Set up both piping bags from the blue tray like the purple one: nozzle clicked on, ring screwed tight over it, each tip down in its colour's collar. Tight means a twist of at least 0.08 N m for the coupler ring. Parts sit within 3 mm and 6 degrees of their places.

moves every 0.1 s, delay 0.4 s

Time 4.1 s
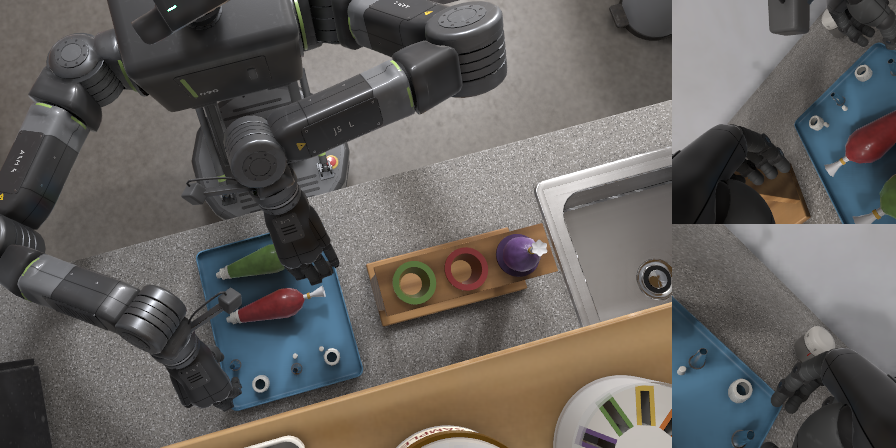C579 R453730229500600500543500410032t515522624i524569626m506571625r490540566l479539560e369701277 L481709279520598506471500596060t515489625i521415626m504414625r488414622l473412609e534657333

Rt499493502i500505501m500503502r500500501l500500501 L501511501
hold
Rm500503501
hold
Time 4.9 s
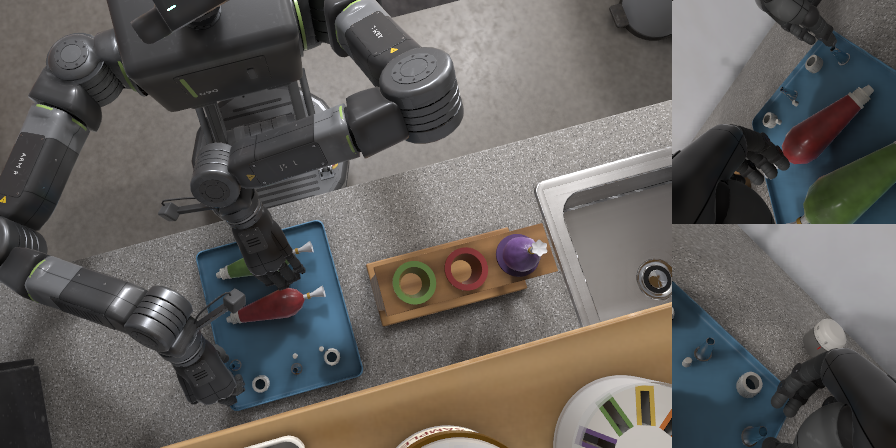C579 R453733229501600500543500410027t515526624i523568625m506568625r490540566l478539560e369701277 L472728279523597507471500596063t515492624i521414625m504414625r488414622l473412609e527662325

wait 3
R501506502500499501500 L500504502
R501513502 L499511502e497502497
R500522502 L499519502
R500525502499500500500 L499524502
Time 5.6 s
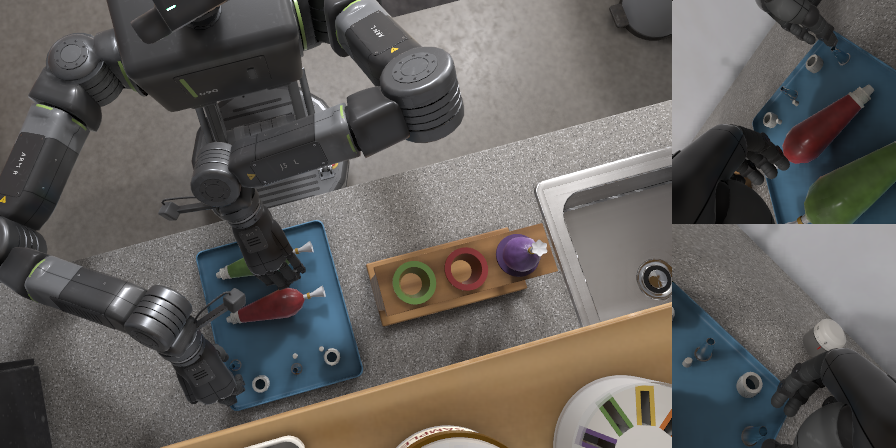C579 R453733229501600500543500410027t515526624i523568625m506568625r490540566l478539560e369701277 L472728279523597507471500596063t515492624i521414625m504414625r488414622l473412609e527662325

R500521502 L499525502
R500512501 L500522502
R500504501 L501515502
L501509502
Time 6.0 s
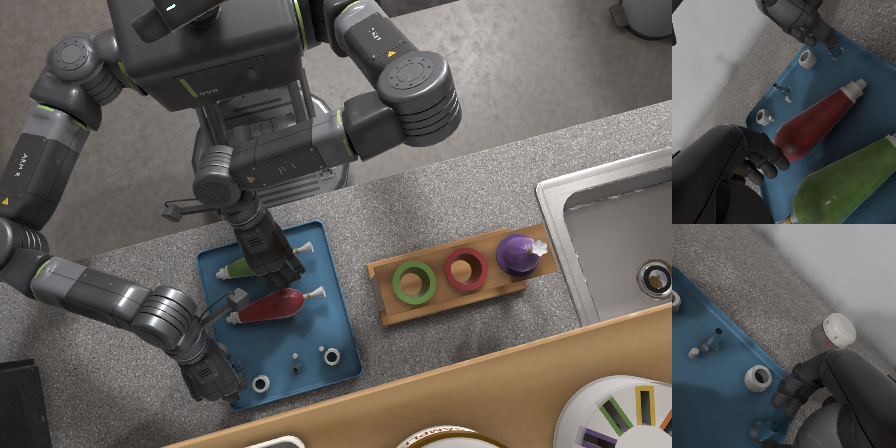C579 R453741230500600500544500410027t515526624i523568625m506568625r490540566l478539560e368705277 L472735279523597507471500596063t515492624i521414625m504414625r488414622l473412609e526664323

hold
hold
hold
hold
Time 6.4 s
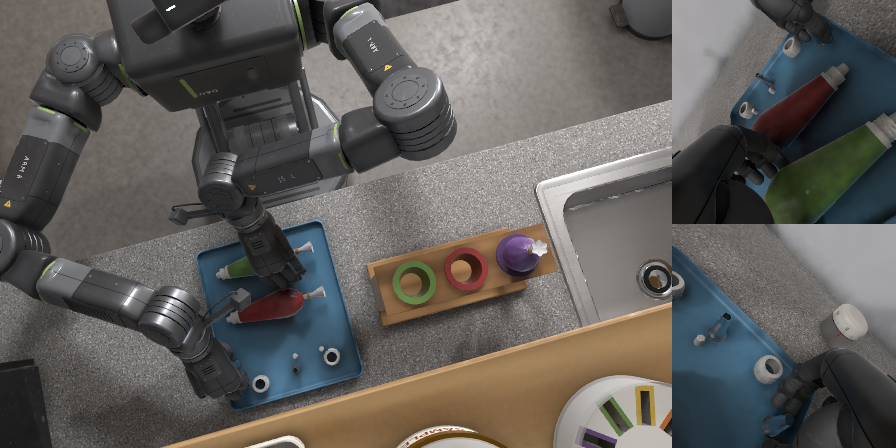C579 R453744230500600500544500410027t515526624i523568625m506568625r490540566l478539560e367707277 L471742280523597507471500596063t515492624i521414625m504414625r488414622l473412609e525668320

Lt500497500i500503500m500503500r500503500l500504500
Lt500495500i500505500m500505500r500505500l500507500
Lm500505500r500505500l500506500
Lt500496500i500505500m500505500r500505500l500506500
Lt500496500i500505500m500505500r500505500l500506500
Lt500496500i500505500m500505500r500505500l500506500
Lt500496500i500505500m500505500r500505500l500506500
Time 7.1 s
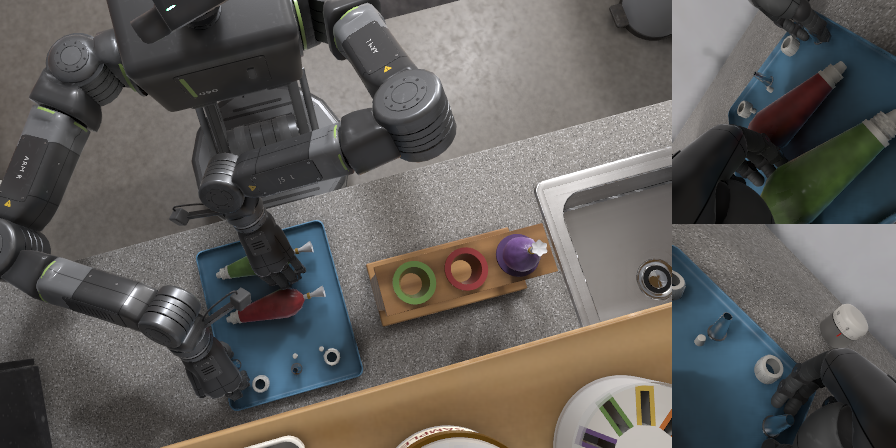C579 R453744230500600500544500410027t515526624i523568625m506568625r490540566l478539560e367707277 L471742280523597507471500596056t515489625i521418625m504418625r488417622l473418609e525668320

Rt500506500i500495500m500495500 Lt500501500i500500499m500505500r500505500l500506500
L500499501501501500500i500499500m500505500r500505500l500506500
Rt500506500i500495500m500495500 Lm500505500r500505500l500505500
Rt500505500i500495500m500495500 Lt500491499i500504500m500501500r500502500l500498500
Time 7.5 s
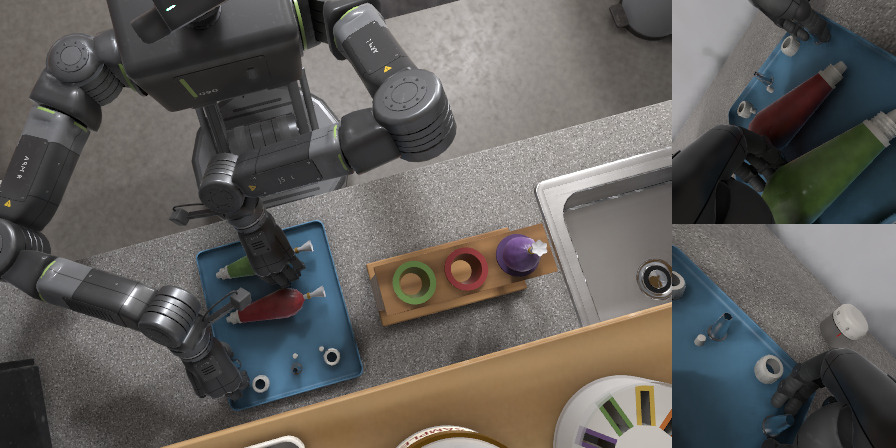C579 R453744230500600500544500410027t515526624i523568625m506568625r490540566l478539560e367707277 L471742279523597507471500596048t515485625i521422626m504423625r488423622l473424609e525668320

Rt500505500i500495500m500495500 L501499501t501474495i500513498m500504498
Rt500505500i500494500m500495500 Lt503460488i499520496m500508497
Rt500505500i500494500m500495500 Lt504460486i499522495m500512496
Rt500502499i500499499m500499499 Lt504461485i499525493m500516495r500501500
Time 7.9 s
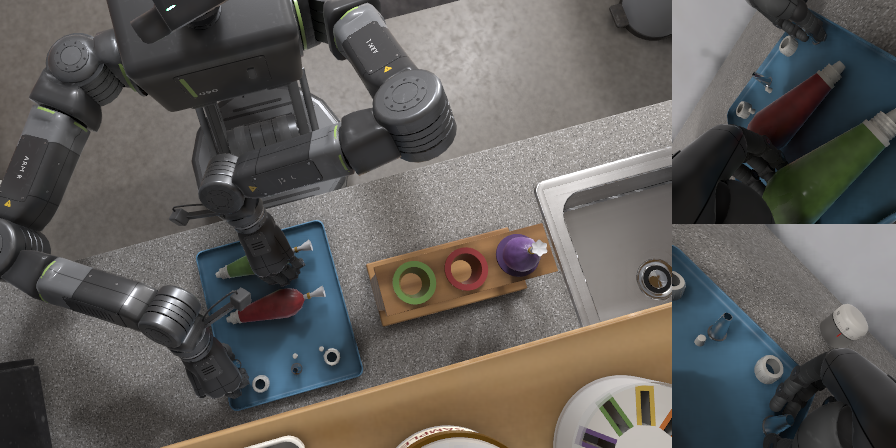C579 R453744230500600500544500410016t515532625i523563626m506563625r490540566l478539560e367707277 L471742279523597508472499596047t515487625i521422626m504429626r488430622l472432609e525668320

R501494501t501507497i499498498m500498498r500500499l500500499 L500494501t504463486i500527493m501517495r500504500l500503500
R501487501t501512496i499496498m500496498r500500497l501500497 L500486501t504465487
R501473502t501512496i499495498m500495498 L501473501499500501500e503487510
R500459505500500498500i499494498r500500497l501501497 L502461501e506482515
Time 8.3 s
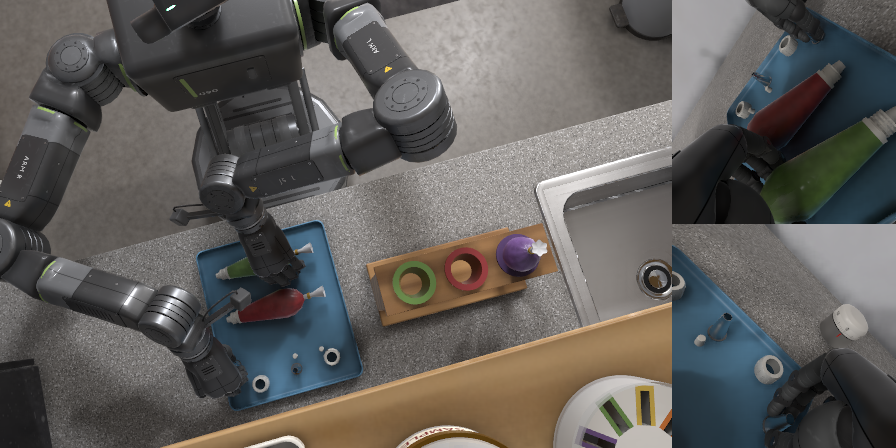C579 R453744230500600500544500410008t515535625i524558626m506558626r490540566l478539560e367707277 L471742279523597508472499596037t515477623i521423625m504427625r488430622l472428609e526668320

R500449513499501494500m500494497r500500497l501500497 L507451499497503507500e522486521
R499446523497503489500r500500497l500500498 L514451495495507515500e545497527
R500446532496504485500r500500497l500500498 L522457491492510523500e563512532
R500446538496504481500 L526465489491512527500e568526534
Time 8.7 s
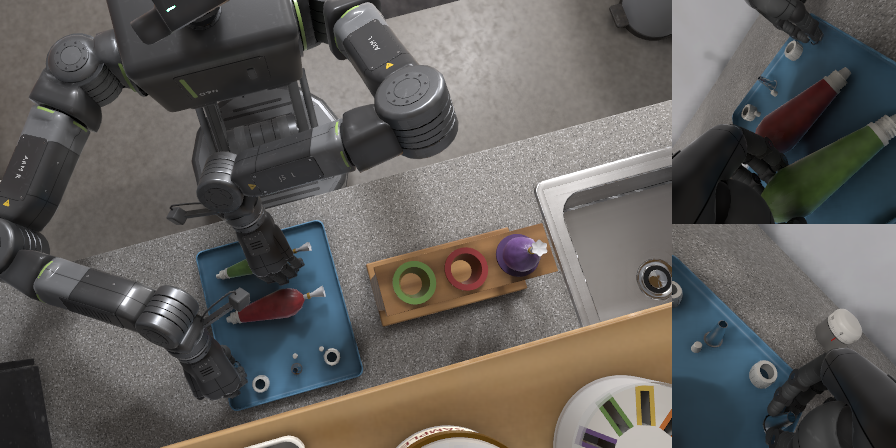C579 R453739230500600500544500410007t515537624i524559625m506559625r490540564l479539557e368704277 L471738279523597507472499596031t516476623i522428625m504431625r488433622l472431609e526666322

R500447541496504479500r500501497l500501498 L527471489491514528500e565537535
R499448542495505479500 L526473488490514529500e556542535
R498448543495505479500 L526474487490514529500
R498448542495504479500r499501498l500501499 L525474488490513529500
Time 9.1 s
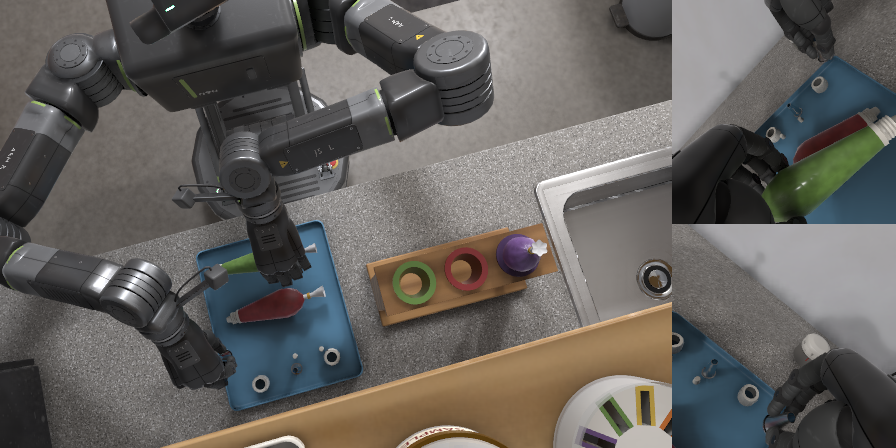C579 R453718238514599496540491409007t515537624i524558625m507559625r490540560l479539554e363698279 L475719277505600499480502598030t516475623i522428625m505432625r488434622l472431609e542664333

R498449542496504478500 L523477489491512526500
R499449542496504478500 L518482491493509520500
R505458538496504480500r500502499l500501499 L510489494496505512500
R515473529496504483500 L503494498498502505500
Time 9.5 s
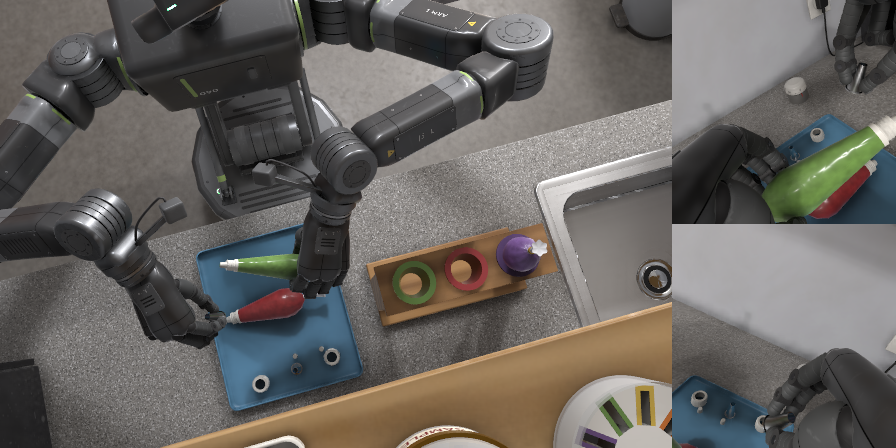C579 R453693257546588487527472408007t515537624i524558625m507559625r491541557l479540552e352693285 L486706271459590487500514599030t515475623i522428625m505432625r488434622l472431609e568684351

R521490517497502488500
R519502506
R512507500
hold
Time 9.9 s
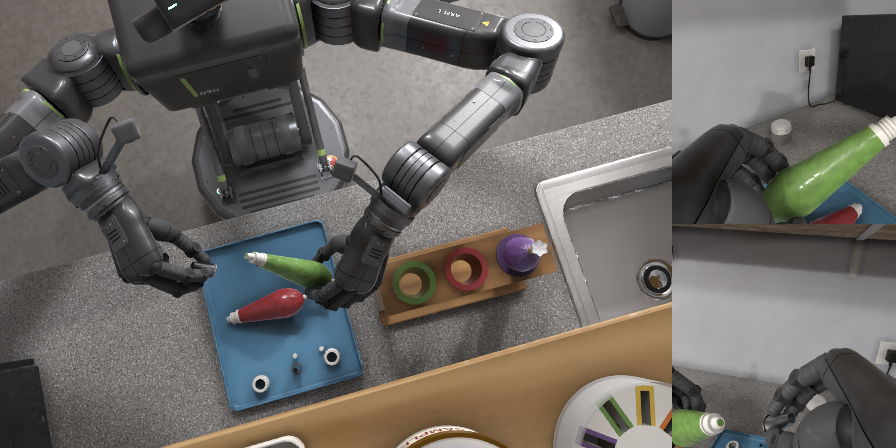C579 R454676271566572480513462408007t515537624i524558625m507559625r490542556l478542551e351689287 L492700267438577486506523597030t515475623i522428625m505431625r488434622l472431609e573692355

hold
hold
L499499501
R500499501
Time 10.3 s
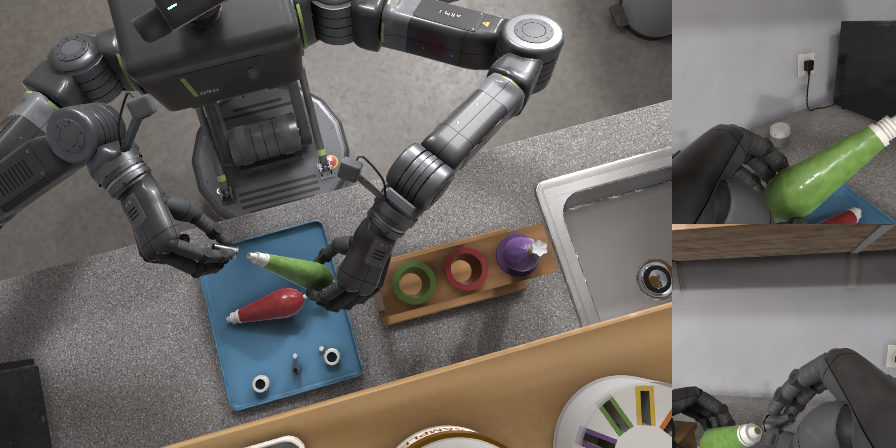C579 R462675274573564477507459409007t515537624i524558625m507558625r490543556l478542551e357688284 L492699267437576485506524597030t515475623i522429625m505431625r488434622l472431609e573693355

hold
L499499501
L498499501
hold
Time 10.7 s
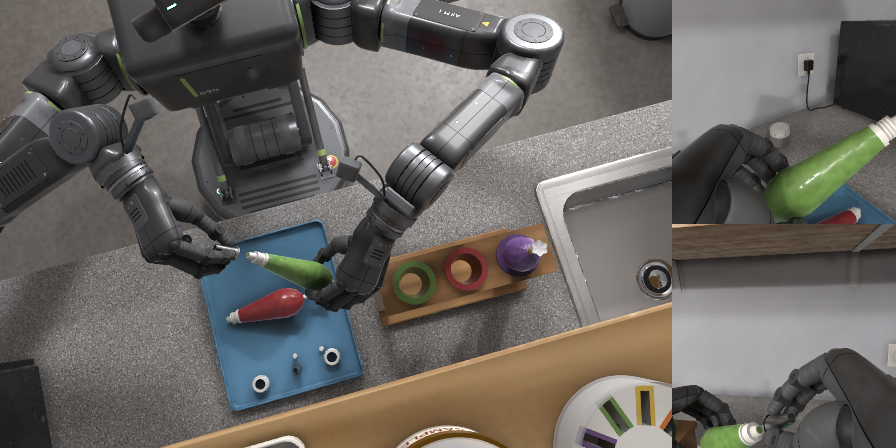C579 R462675275573564477507459409007t515537624i524558625m507558625r490543556l478542551e357688284 L492699267437576485506524597030t515475623i522429625m505431625r488434622l472431609e573693355

hold
L499498501
hold
R500499501500501500500
R502501501499502500500 Lt505466487
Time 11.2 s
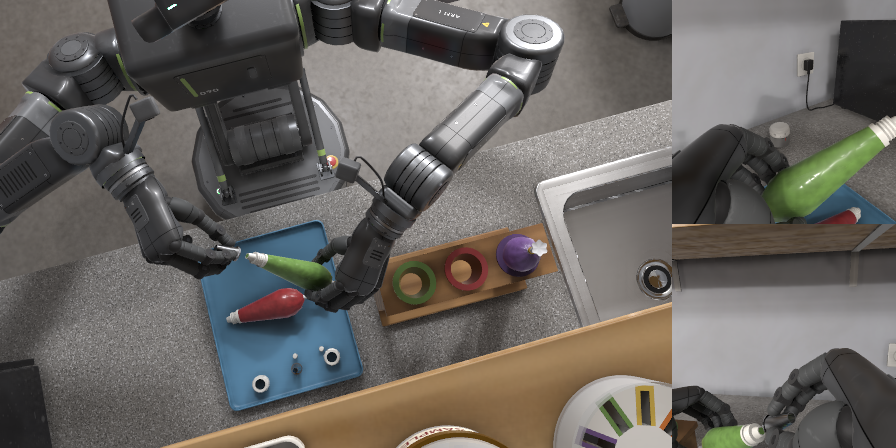C579 R462675275573564477507459409007t515537624i524558625m507558625r490543556l478542551e357688284 L491700267437576485506524597030t515475623i522429625m505431625r488434622l472431609e573693355

R504503502498503501500
R507506502498503501500
R508507501498503501500
R507506500
R505504500
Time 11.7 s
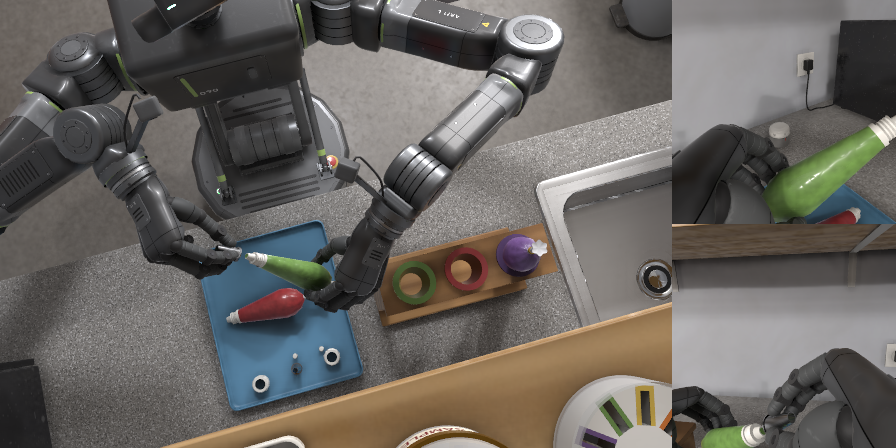C579 R463675274572564474505458409007t515537624i524558625m507558625r490543556l478542551e359687283 L491700267437576485506524597030t515475623i522428625m505432625r488434622l472431609e573692355

R503503499
R503503500
hold
hold
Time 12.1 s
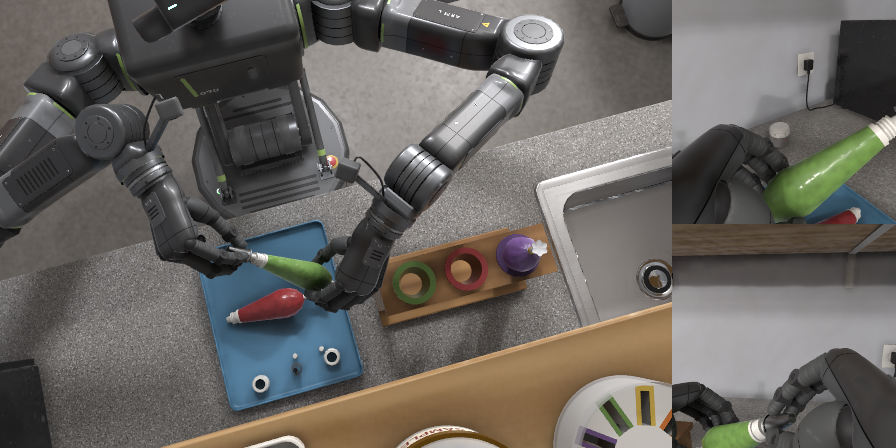C579 R466678274571564471503456410007t515537624i524558625m507558625r490543556l478542551e362687282 L491700267437576485506523597030t515475623i522428625m504431625r488434622l472431609e573693355

hold
R503503500500500501500t502516494i499492497m499492496
R506504500499501503500t502518493i498491497m499490495
R507505500499502504500t502518493 Lt507466487i498521493
R508506499500502504500
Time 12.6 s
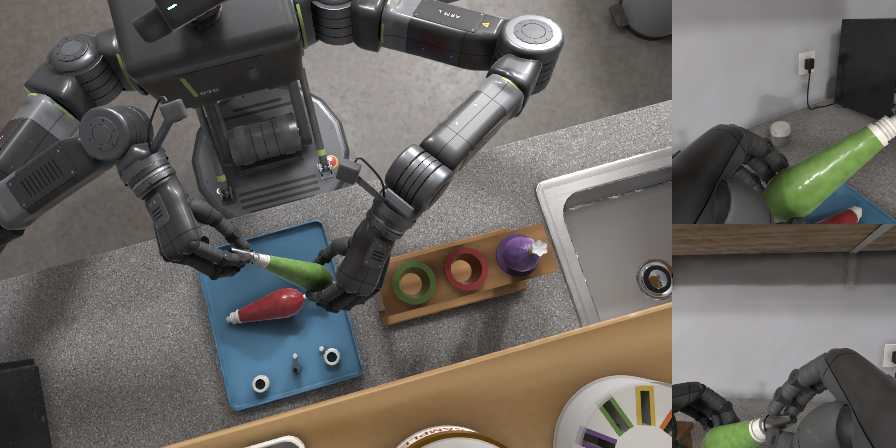C579 R466678274571564471503456410007t515536624i524558625m507558625r490543556l478542551e363687282 L492700267437576485506523597030t515475623i522429625m504431625r488434622l472431609e573693355

R508507499500501504500
R508507499500501504500
hold
hold
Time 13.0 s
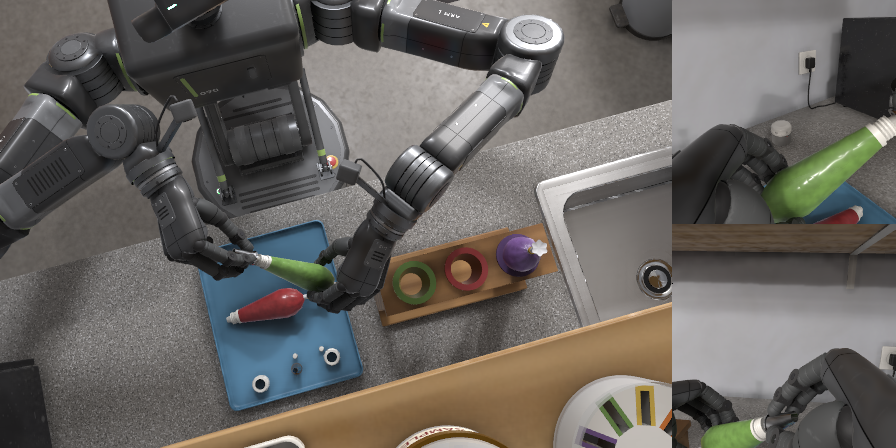C579 R468679274568566469502455411005t515537624i524558625m506558625r490543556l478542551e365686281 L492700267437577485506523597030t514475623i520428625m504431625r488434622l472431609e573693355

hold
R505507500
R506508500
R507509499 Lt506464485i501520494m501511496
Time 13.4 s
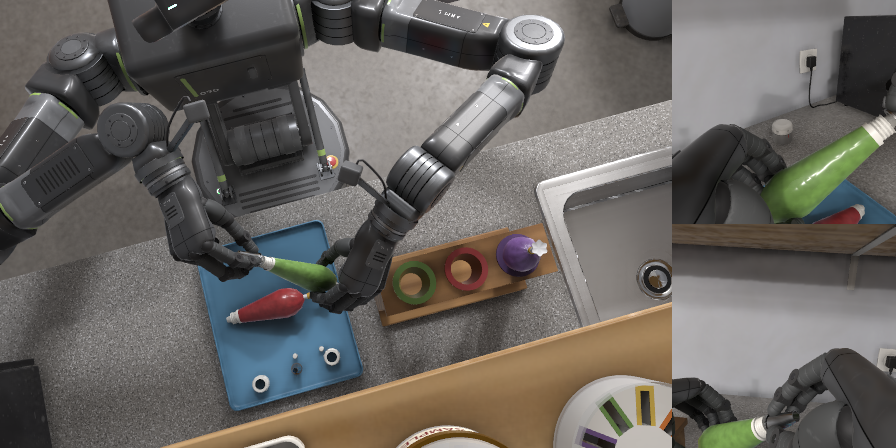C579 R469680273565568467502455411005t515538623i524558625m506558625r490543556l478542551e368684281 L493701267438577486505523597030t513475623i519428625m504431625r488434622l472431609e573693355

R507509499i498490497m500491497
R506508499
hold
hold
R506508499
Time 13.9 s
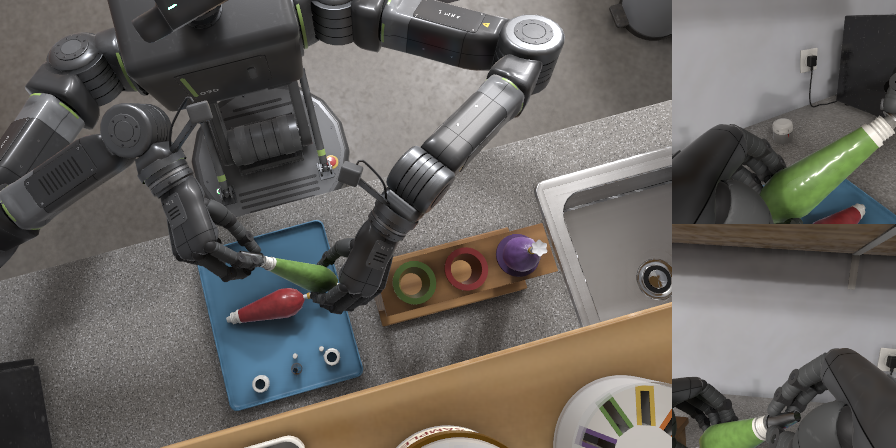C579 R470681273565568467502455411006t516537624i524558625m506558624r490543556l478542551e369684281 L493701266438577486505522597030t511474623i519428625m503430625r488434622l472431609e573693355

R507509499
R508510498
R508510498
R507510498 Lt509466486r500505499
hold
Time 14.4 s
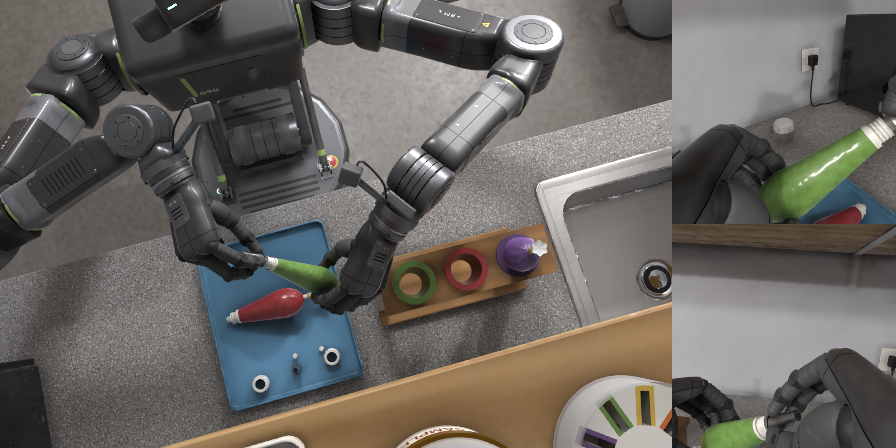C579 R471681273566568467502454411006t516537624i524558625m506558625r490543556l478542551e370684280 L493702266438577486505522597030t510474623i519427625m503429626r488433622l472431609e573693355

Lr500503499
Lr500501499
hold
R506509499 Lr501503499
R507510499 Lr501505499
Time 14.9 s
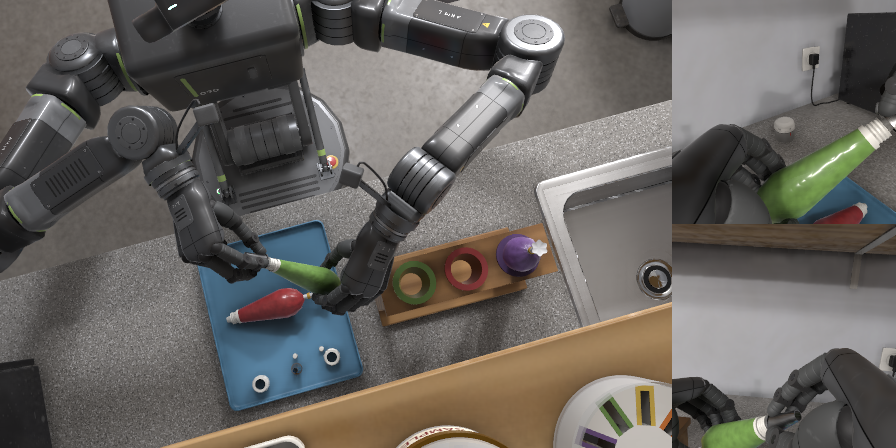C579 R472681273566568467502454411006t516537624i524558625m506558624r490543556l478542551e371684280 L493702266438577486504522598030t508474622i519427625m503429626r487434622l472431609e573693355

R508512498
R509511498
R508511499 Lr500502499
hold
R506510499
Lr501504499
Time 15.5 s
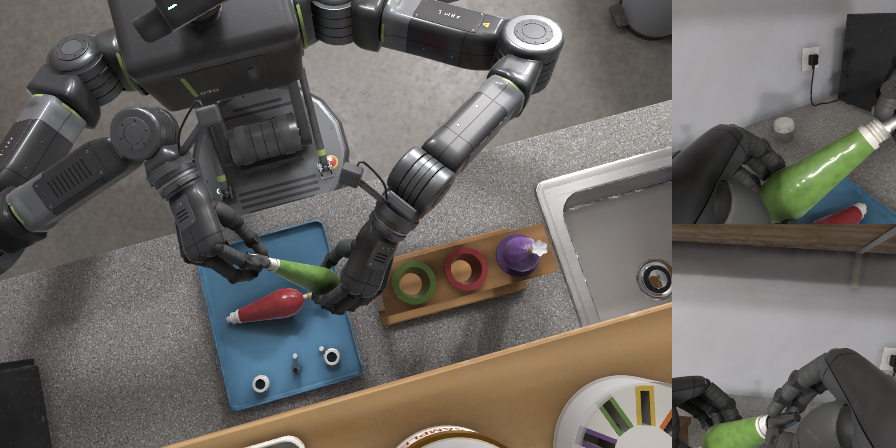C579 R472682272565568467502454411006t516536624i524557625m506558624r490543556l478542551e371685280 L493702266438577486504522598030t508474622i519427625m503429626r487434621l472431609e573693355

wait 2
R501506500502499500500
R496503502502498498500
R493500502502497497500
R492497503501497497500
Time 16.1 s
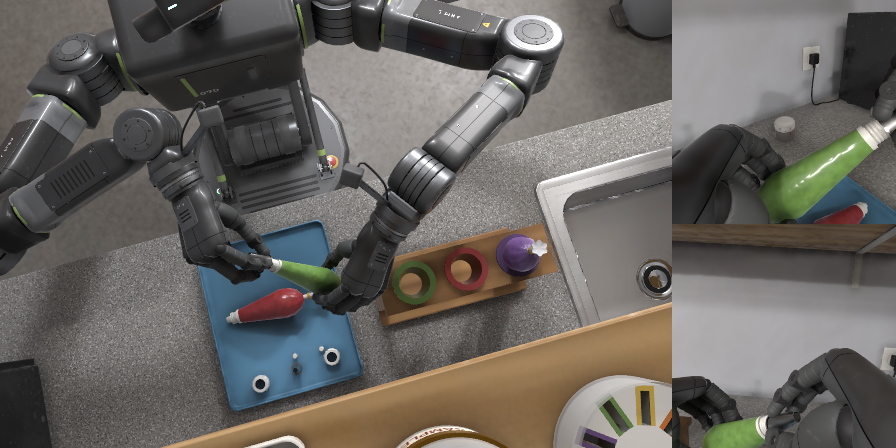C579 R473682272566568466502454411006t516536624i523557625m506558624r490543556l478542551e372685280 L493702266438577486504522598030t507473622i519427625m503429626r487434621l472431609e573693355

R490495503501498497500
R490494503501498497500 Lr500501500
R493495502
Rm500490495 Lt506465486m500512496r500499500
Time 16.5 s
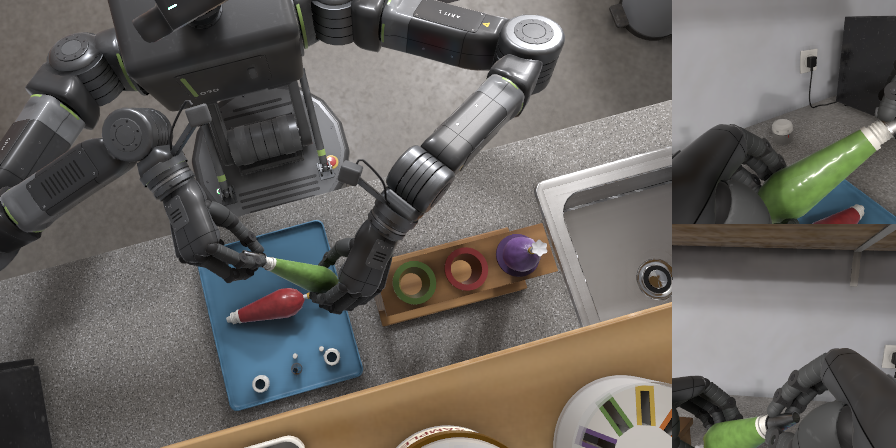C579 R470681273569566469503455411006t516537624i524557625m506558625r490543556l478542551e367686281 L492700267437577485505523597030t510474623i519427625m504429626r487435621l472431609e573693355

hold
hold
Rt501509497i499495498m500495498 Lt506466486i500521494r500502499
R498498501501500499500t500501500i500499500m499500500
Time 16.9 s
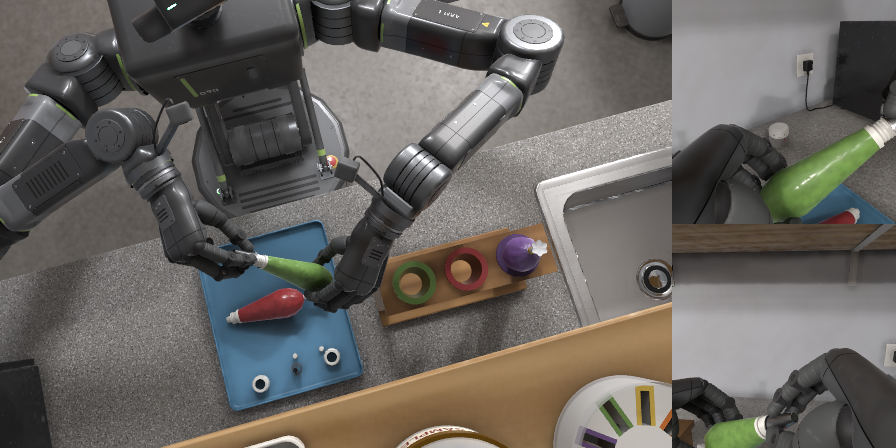C579 R467680274571564471503456410006t516537624i524558626m506559625r490543556l478542551e364687281 L491699267437576485506524597030t511474623i520427625m504429625r487435621l472431609e572692355

Rt500499500i500501500m500501500
R497497502500500500500t500499500i500502500m500502500
R493493503t500499500i500502500m500502500
R487489504t500498500i500503500m500503500 Lt505466486r501502500
R478486503501502501500t500492500i500509500m500508500r500498504l501498502
R473487499504506503500t500486500i500513500m500512500l500499503e484489511
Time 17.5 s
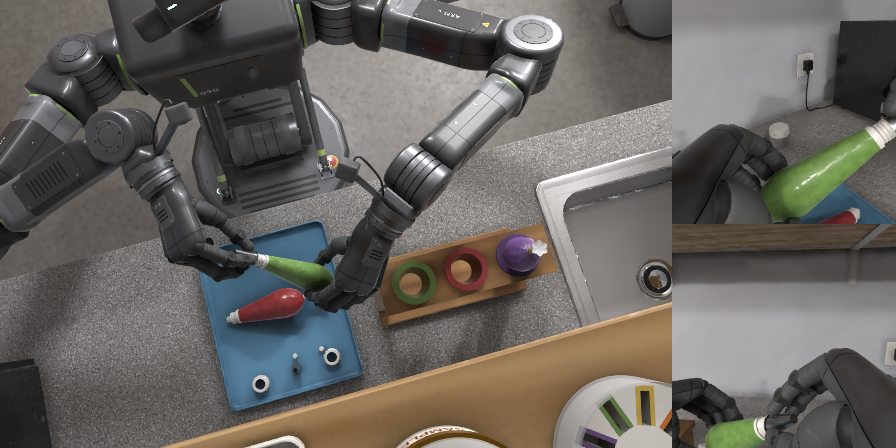C579 R467680274571564472503457410009t515535624i524559626m506560626r490543556l478542551e364687281 L491700267437576485506523597030t511474623i521427625m504429625r487436620l472431609e573692355

R476502484511513506500r500498507l501498506
R485521469518520509500r500500504l500499504 Lt505466486r500501500
R496533458521524511500m501502500r500500504
R504535453521525511500l500500502
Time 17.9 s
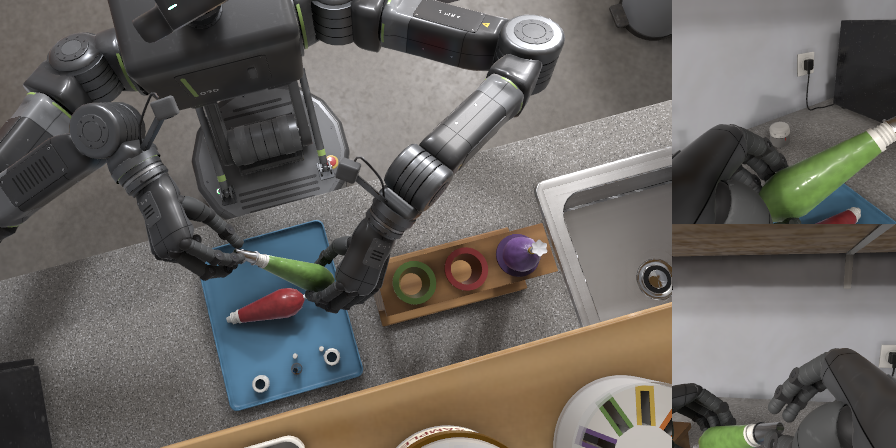C579 R461675274570565471501458409021t515530624i524565626m506566626r490542558l478541552e358685284 L491700267437576485506523597030t510474623i521428625m504429625r488436621l472431609e573693355

R511535450521525512500r500500502e539481494
R515536449521524512500e545473499
R516537448519525513500r500499501l501500501e553476500
R515541450517524514500r500499501e564487498
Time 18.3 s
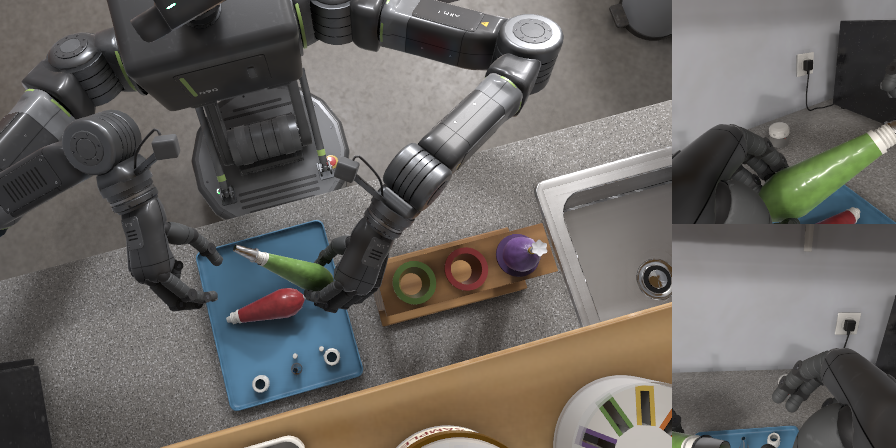C579 R456685260552581472479480404038t515520624i524573626m506574626r490541563l478540557e367682282 L491700267437576485506523597030t509474623i521428625m504429626r488435621l472431609e572693355

R512543455515522515500l500500501e566499498
R509542461513520514500e567512498
R506544469510517513500
R504548476508513510500
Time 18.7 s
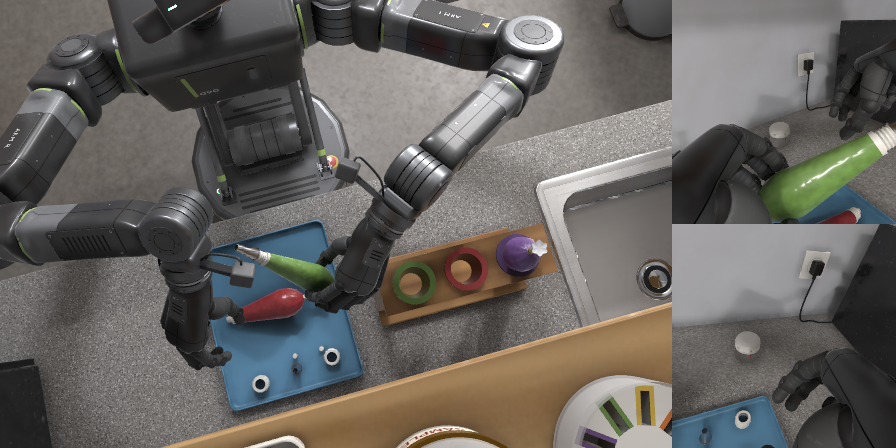C579 R461701240527595484449500414039t515520624i524573626m507574626r490541565l479540559e388673282 L491700267437576485506524597030t509473622i521428625m504429626r488435621l472431609e573692355

R502545484505508507500
R500536493502504503500
R499521499500501501500
R498509501
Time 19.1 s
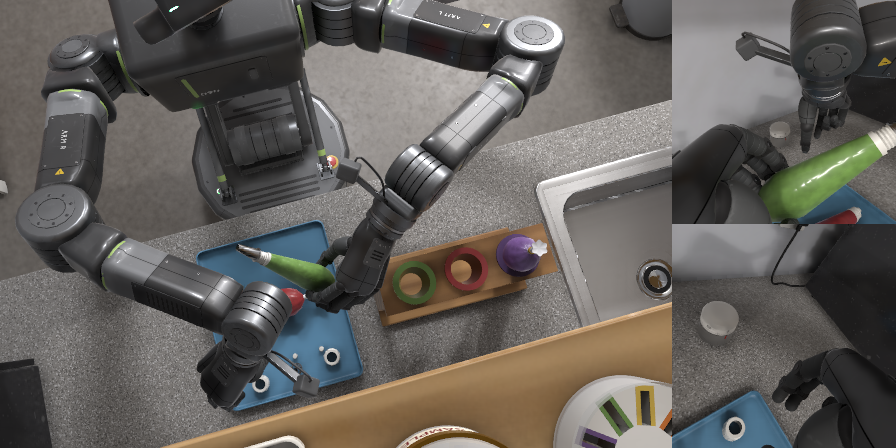C579 R465720225505600497428501431039t515520624i524573626m507574626r490540566l478540559e413681282 L492700267437576485506523597030t509473622i521428625m504429626r488435621l472431609e573693355

hold
hold
hold
hold
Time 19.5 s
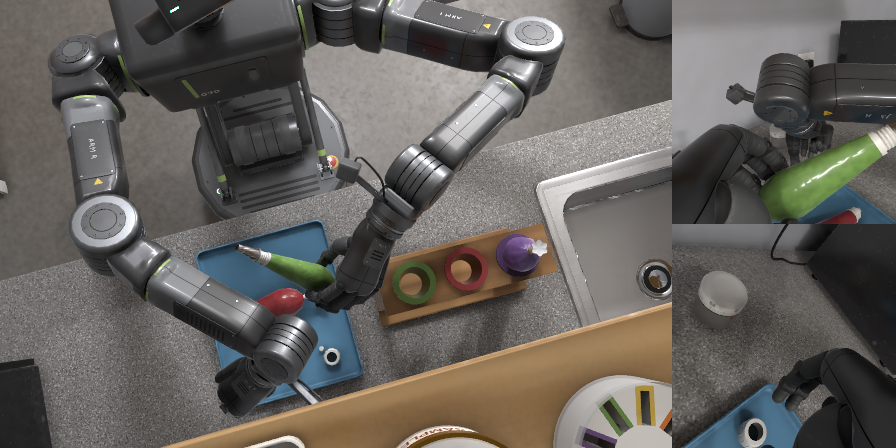C579 R465733222500600501424500435039t515520624i524573626m507574626r490540566l478540559e417687281 L491700267437576485506524597030t509473622i521428625m504429626r488435621l472431609e573693355

hold
R497499501
hold
hold
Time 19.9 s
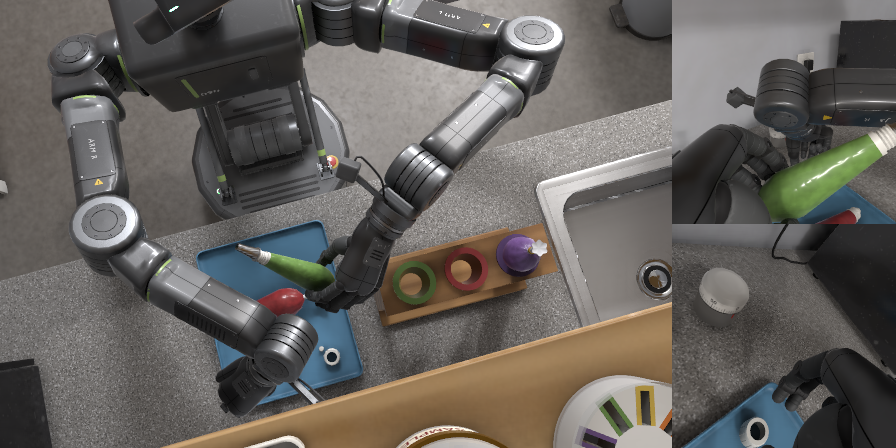C579 R465733222500600500424500435039t515520624i524573626m507574626r490540566l478540559e417687281 L491700267437576485506524597030t509473622i521428625m504429626r488435621l472431609e573693355

hold
R498505500
R498513500
R498521500
R499525500
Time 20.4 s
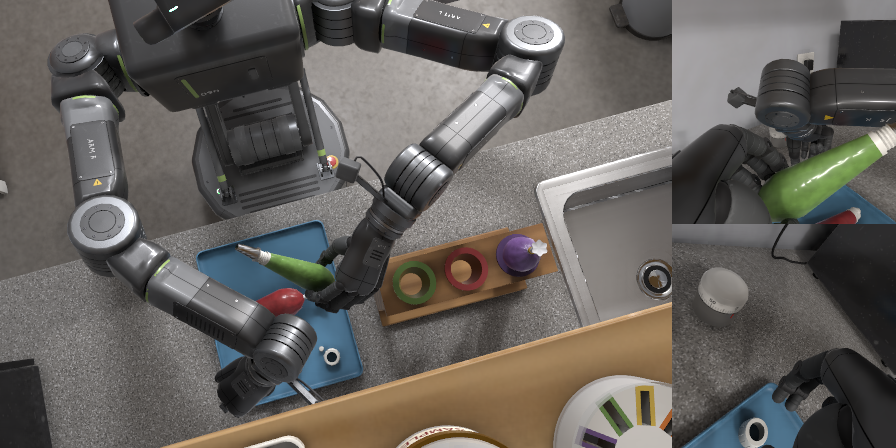C579 R465733222500600500424500435039t515520624i524573626m507574626r490540566l478540559e416687281 L491700267437576485506524597030t509473622i521428625m504429626r488435621l472431609e573693355

R499520501
R499512501
Lt507466487i499521494r501503499
hold
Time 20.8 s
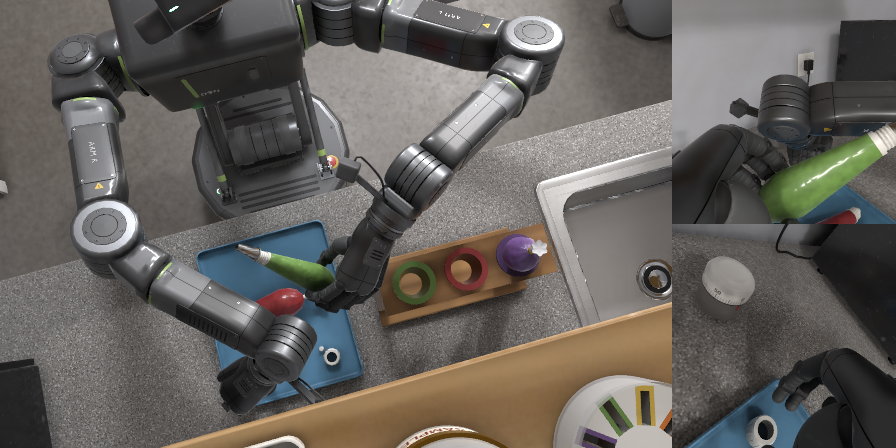C579 R465740222500600500424500435039t515520624i524573626m507574626r490540566l478540559e416689280 L491700267437576485506524597030t509473622i521428625m504429626r488435621l472431609e573693355

hold
R499499501500501500500t500502501i500496500m500496500
Rt500504501i500494500m500494500
Rt500505500i500494500m500494500
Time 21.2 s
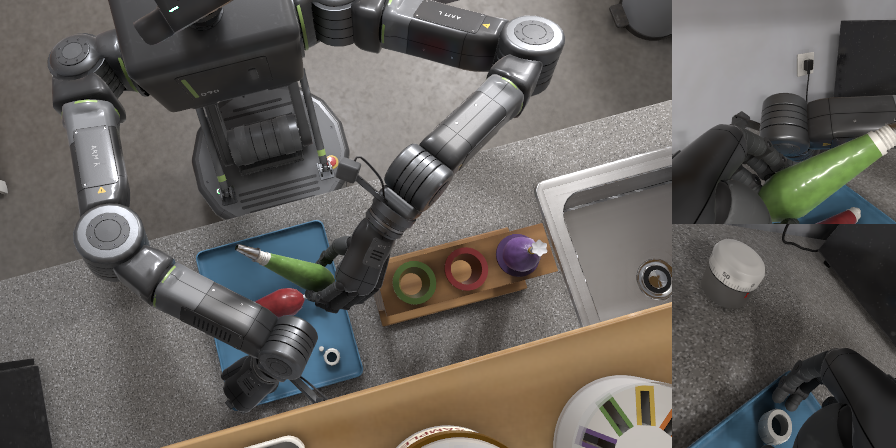C579 R465744222500600500424500435039t515520624i524573626m507574626r490540566l478540559e415693279 L491700267437576485506524597030t509474623i521428625m504429626r488435621l472431609e573693355

Rt500506500i500494500m500494500
Rt500506500i500494500m500494500
Rt500506500i500493500m500494500
Rt500504499i500498499m500498499
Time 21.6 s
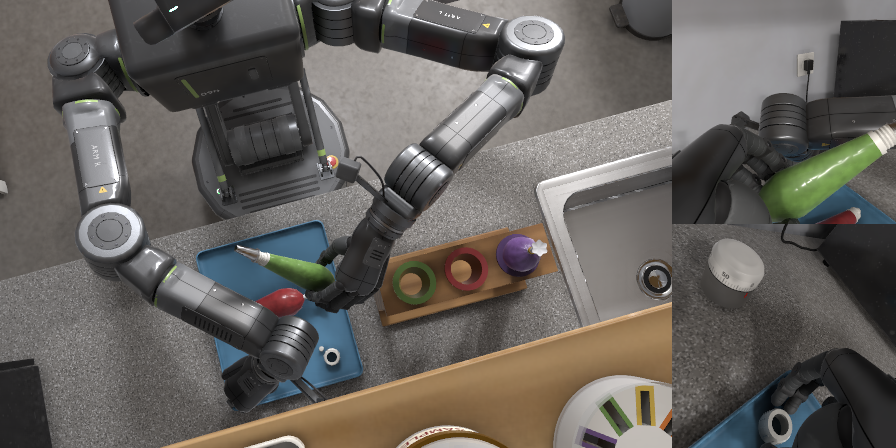C579 R465744222500600500424500435030t515523625i524568626m507569626r490540566l478540559e416693279 L491700267437576485506524597030t509474623i520428625m504429626r488435621l472431609e573693355

R498497501t500509497i499497498m499497498r500500499l501500499
R498489501t501514496i499495498m499495497r500500497l501500497
R498477502499499499500t501515496i499493498m499493497
R498463505498497499500r500500497l500500498
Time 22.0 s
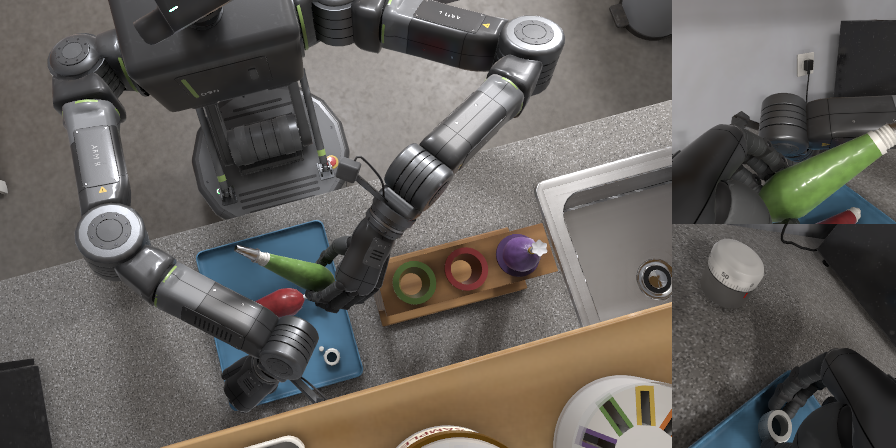C579 R465744222500600500424500435024t515525625i524563626m507565626r490540566l478540559e416693279 L491700267437576485506524597030t509474623i520428625m504429626r488435621l472431609e573693355

R496453509496493499500r500500497l500500498
R494452517495484496500l500500498
R490458524495477494500r500500497l501501498
R487461530494472493500
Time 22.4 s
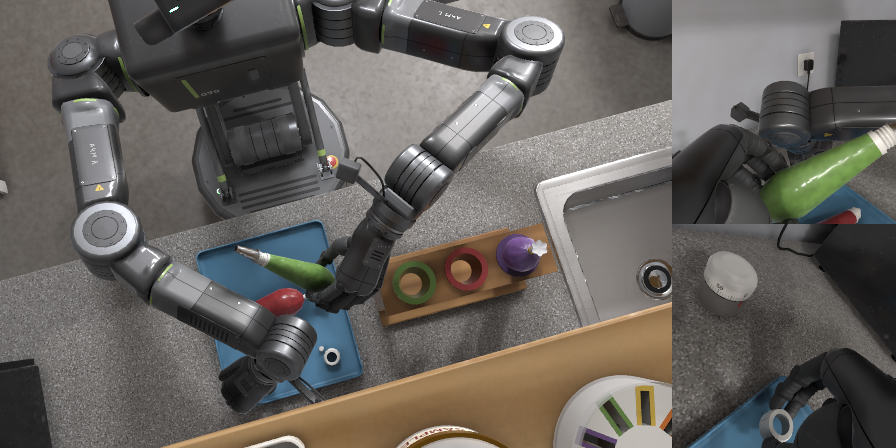C579 R464736222501600499425500434022t515527624i524564625m506565625r490540563l479540556e414688280 L491700267437576485506523597030t509474623i520428625m504429626r488435621l472431609e573693355

R487461532492469493500i498493498r500501497l500501498
R488463533490467493500
R489463532488467494500
R490464531486468494500r499501499l500501498
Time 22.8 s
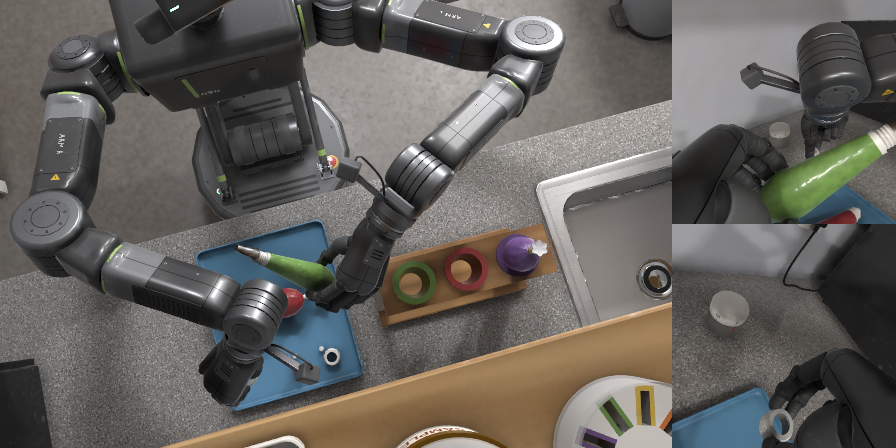C579 R461718230509599492447498415022t515528624i524564625m506565625r490540559l479540554e395677280 L491700267437576485506524597030t509474623i520428625m504429626r488435621l472431609e573693355

R492465530484470494500
R492467529482471493500
R493469528481472492500r500501499
R493470528480473492500
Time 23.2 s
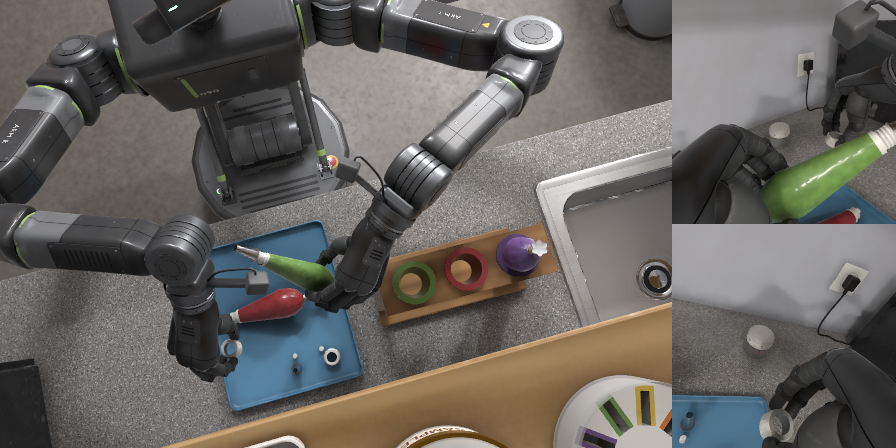C579 R458705241522596485484488402022t515528624i524564625m506565625r490541557l479541552e376673283 L491700267437576485506524597030t509474623i520428625m504429626r488435621l472431609e573693355

R494472529479474491500
R494472531479474492500
R493473533478473493500
R492472535478473494500
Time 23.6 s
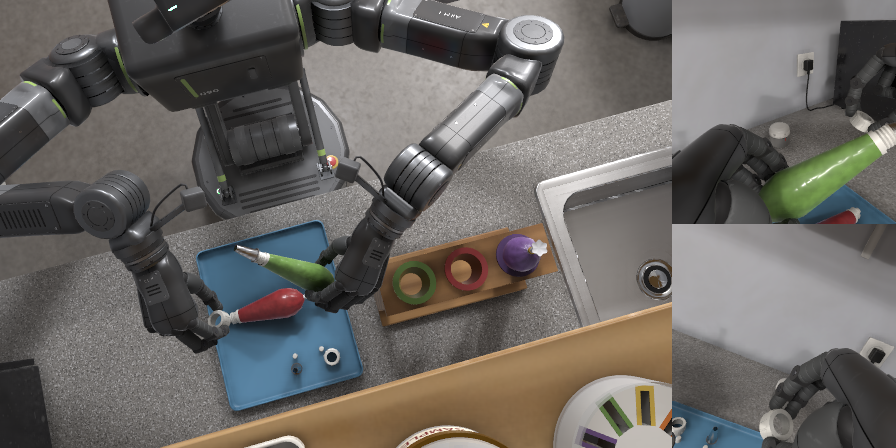C579 R455690254543586472525459412022t515528624i524564625m505565625r490542556l478542551e351679291 L491700267437576485506524597030t509474623i520428625m504429626r488435621l472431609e573693355

R492473537478473494500e472516523
R499479534480475495500e481510517
R509489526482477496500
R517500513489484498500
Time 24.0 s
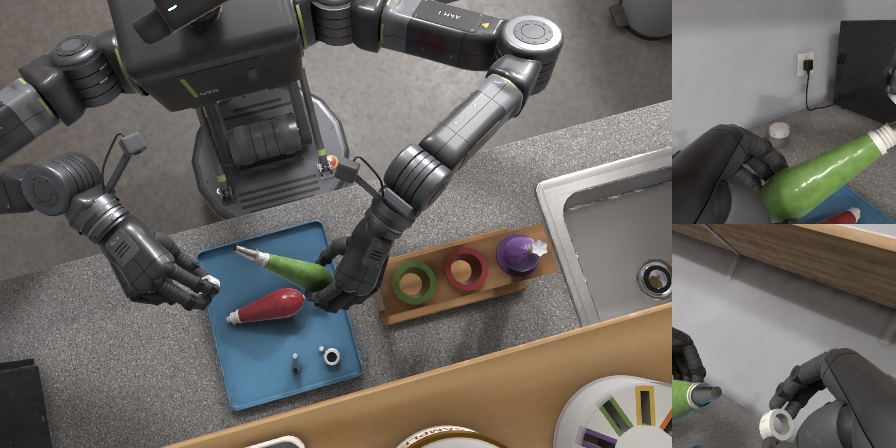C579 R453678267563571467547432444022t515528624i524564625m505565625r490542556l478542551e336688298 L491700267437576485506524597030t509474623i520428625m504429626r488435621l472431609e573693355

R519507502495492499500
R513507498
hold
R500499501
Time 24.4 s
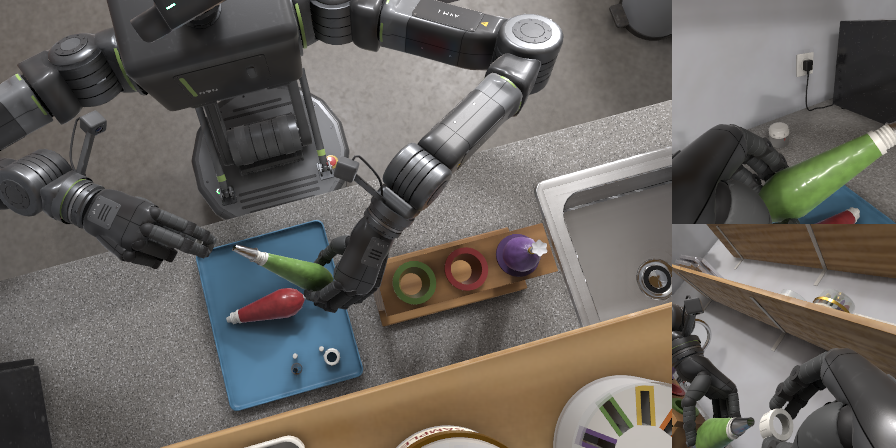C579 R455673278576559473555419478022t515528624i524564625m505565625r490542556l478542551e332691301 L491700267437576485506524597030t509474623i520428625m504429626r488435621l472431609e573693355

hold
hold
hold
Lt507466486i499521494m501511497r500504499
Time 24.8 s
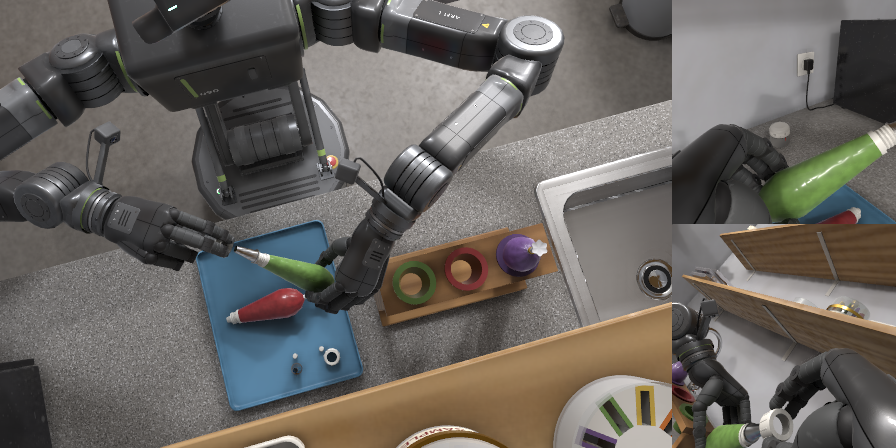C579 R459675277577558474555419480022t515528624i524564625m505565625r490542556l478542551e334691299 L491700267437576485506523597030t509474623i520428625m504429626r488435621l472431609e573693355

R501499501
hold
Lr501502499
R500500501
